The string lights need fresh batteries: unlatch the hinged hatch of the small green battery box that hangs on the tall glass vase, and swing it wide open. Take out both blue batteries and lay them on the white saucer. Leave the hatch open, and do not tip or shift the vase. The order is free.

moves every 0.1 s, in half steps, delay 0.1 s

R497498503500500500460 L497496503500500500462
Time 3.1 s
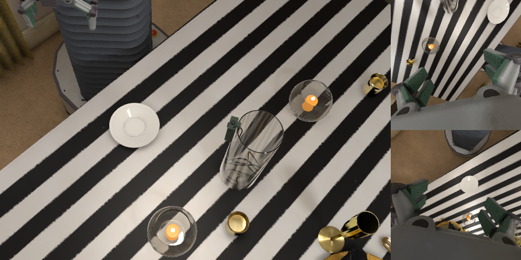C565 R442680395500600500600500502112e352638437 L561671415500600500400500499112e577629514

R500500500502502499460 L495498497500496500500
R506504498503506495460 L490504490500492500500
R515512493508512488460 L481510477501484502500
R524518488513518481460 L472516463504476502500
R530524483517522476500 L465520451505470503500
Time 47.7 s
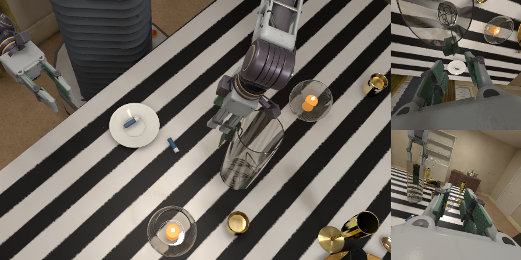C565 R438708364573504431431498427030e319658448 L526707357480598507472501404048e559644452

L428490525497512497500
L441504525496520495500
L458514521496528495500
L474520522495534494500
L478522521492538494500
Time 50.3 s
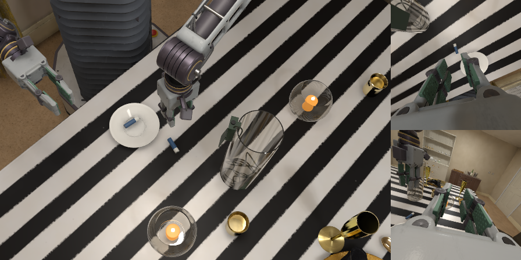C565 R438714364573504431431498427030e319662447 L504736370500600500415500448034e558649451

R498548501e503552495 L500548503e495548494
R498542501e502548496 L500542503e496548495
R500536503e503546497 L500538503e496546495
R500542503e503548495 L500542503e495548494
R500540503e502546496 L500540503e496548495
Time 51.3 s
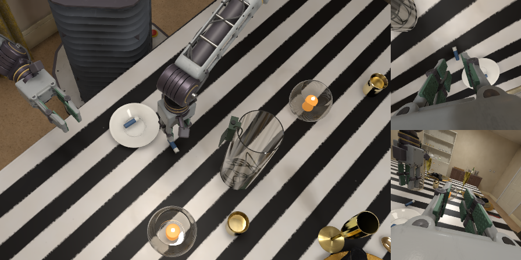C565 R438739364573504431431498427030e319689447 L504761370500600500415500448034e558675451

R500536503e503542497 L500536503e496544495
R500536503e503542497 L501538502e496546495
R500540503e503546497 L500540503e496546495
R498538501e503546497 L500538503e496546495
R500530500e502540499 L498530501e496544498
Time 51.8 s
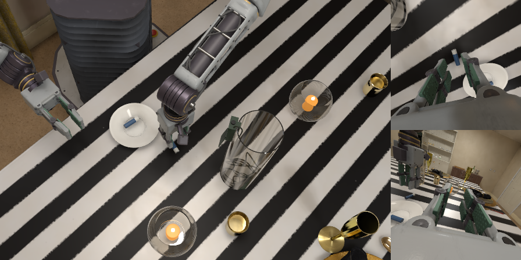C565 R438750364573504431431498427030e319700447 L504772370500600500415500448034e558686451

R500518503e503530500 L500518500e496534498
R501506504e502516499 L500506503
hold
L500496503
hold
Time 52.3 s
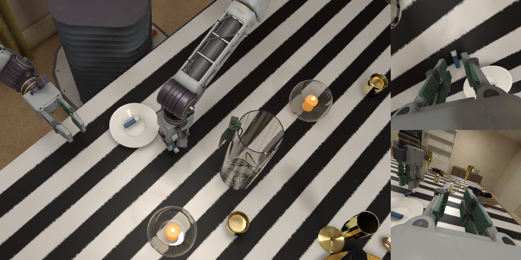C565 R438752365573504431431498427030e319703448 L504774370500600500415500448034e558690452

hold
L500510500500500500496
L500524500
L501536502
L503540500
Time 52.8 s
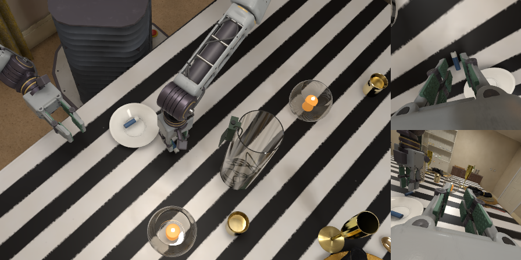C565 R438753365573504431431498427030e319703448 L504779370500600500415500448030e557691450

L503532500499502498500
L500522500
L498512501
R498498501 L500508503
hold
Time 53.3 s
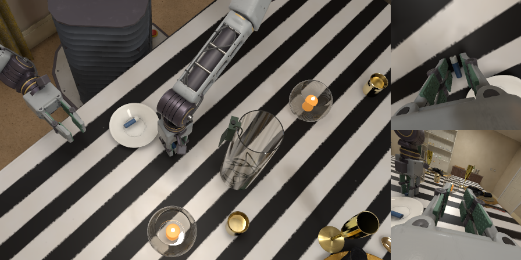C565 R438753365573504431431498427030e319703448 L504785369501600500414501449030e557693449

L500500503
L498498501498500501479
hold
hold
hold
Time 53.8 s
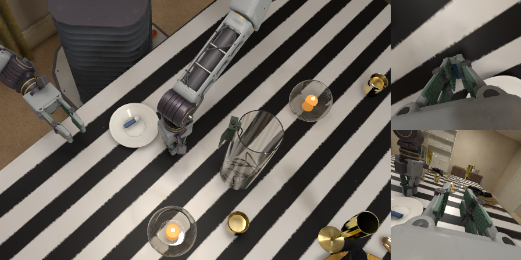C565 R438753364573504431431498427030e319703448 L504786369500600499414500449013e557693449

L500498503
L500498503500500500495
hold
hold
hold
hold
L501500502
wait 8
L501494502
L501488502
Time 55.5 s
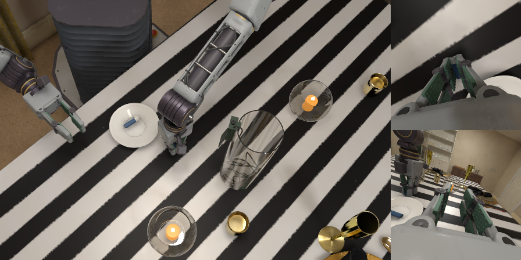C565 R438753364573504431431498427030e319703448 L504786369500600500414500449013e557693449

L500472500500508500500
L498458501500516500500
L497450503500528500500
L494452505500536500500
L488462507502538499500
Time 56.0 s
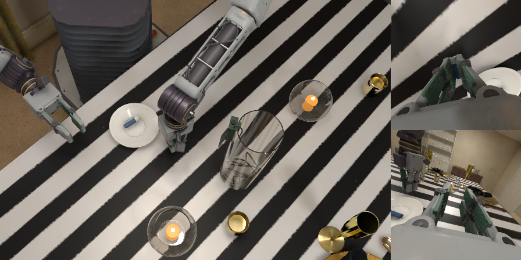C565 R438753364573504431431498427030e319703448 L504778369500600499408500462013e558691451

L479474509502538499500
L476488512500532500500
L478494511500526500500
L480498511500522500500
L478498511500522500500
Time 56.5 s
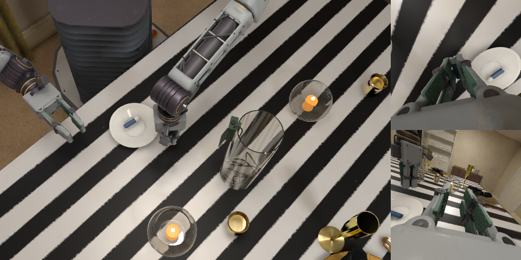C565 R438753364573504431431498427030e319703448 L499773371500600500401500490013e557690451

L473498514498528501500
L467496517500536500500
L464496516500540500500e490508488
L463496515500538500500e489510486
L470498514500532500500
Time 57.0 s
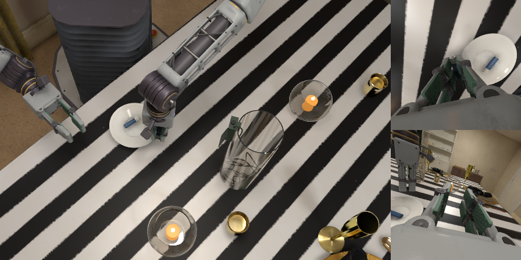C565 R438753364573504431431498427030e319703448 L491773375500600500402500519013e555691449

L476498512500526500500
L480498511500522500500
L480498511500522500500
L475496513500528500500
L466496515498534501500
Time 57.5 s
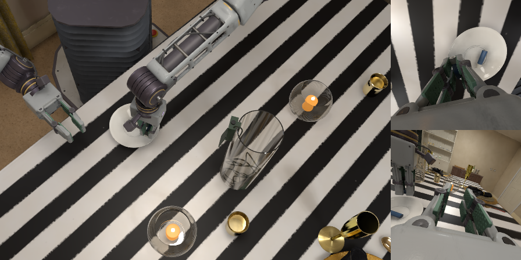C565 R438753364573504431431498427030e319703448 L486774377500600500408500540013e554691448

L464498516498538501500
L469502515500540500500
L478508511500540500500
L488514507500538500500
L495514504500528500500
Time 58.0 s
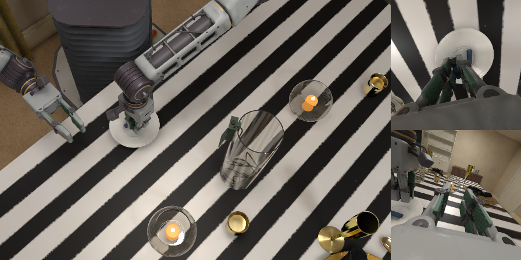C565 R438753364573504431431498427030e319703448 L477775380500600500429500570013e551692445

L500510503500518500500
hold
hold
hold
hold
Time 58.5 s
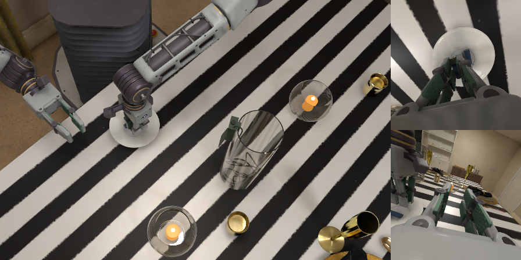C565 R438753364573504431431498427030e319703448 L477777380500600500437500578013e551693445

L500504503
L501512502500502500500
L501522502
L501524502e498516491
L500520503e501518492
L500514503
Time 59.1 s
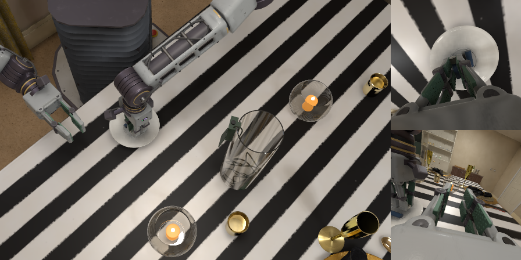C565 R438753364573504431431498427030e319703448 L477782380500600500438500579013e551695444

L501508502
L501506502500500500510
L501502502500500500506
hold
hold
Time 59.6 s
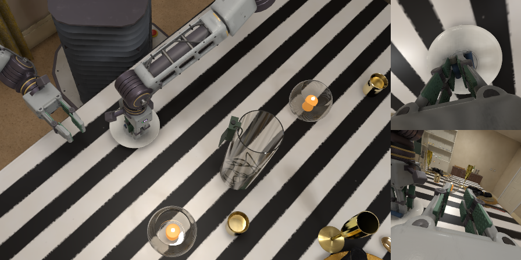C565 R438753365573504431431498427030e319703448 L477784380500600500438500579019e551696443

hold
hold
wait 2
L501494502
L503484503
L504464505
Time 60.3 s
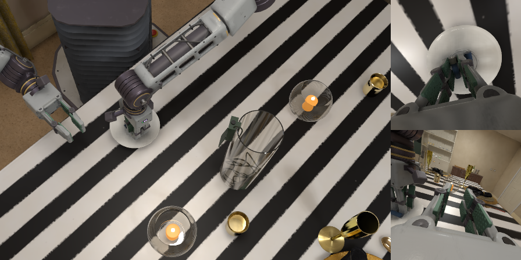C565 R438753364573504431431498427030e319703447 L477784380500600500438500579019e551696443

L505444509500500500540
L513424515500500500540
L519410523500500500540
L526398528500500500531
L528398531e528476537
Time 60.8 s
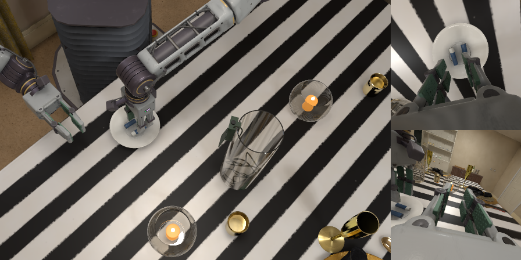C565 R438753364573504431431498427030e319703448 L480769383500600500438500579047e555690449

L523420525e521486529
L517448517
L508474509
hold
hold
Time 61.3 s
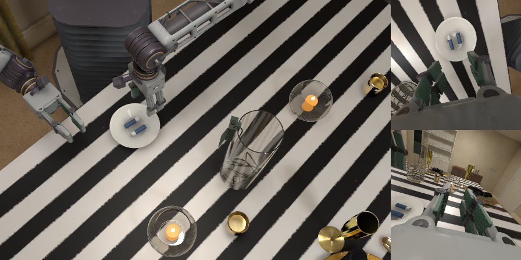C565 R438753364573504431431498427030e319703448 L485752388500600500438500579060e560686456

hold
hold
hold
hold
hold
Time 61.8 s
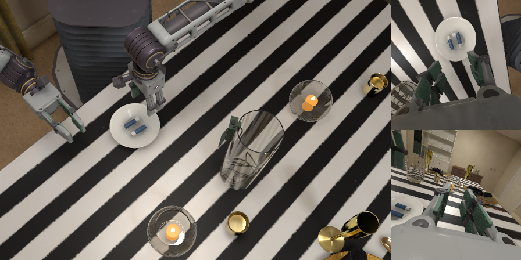C565 R438753364573504431431498427030e319703448 L485752388500600500438500579060e560686456

hold
hold
hold
hold
hold
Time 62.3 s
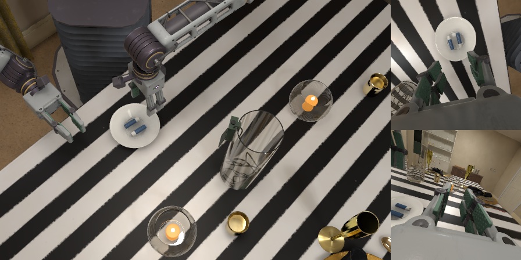C565 R438753364573504431431498427030e319703448 L485752388500600500438500579060e560686456

done
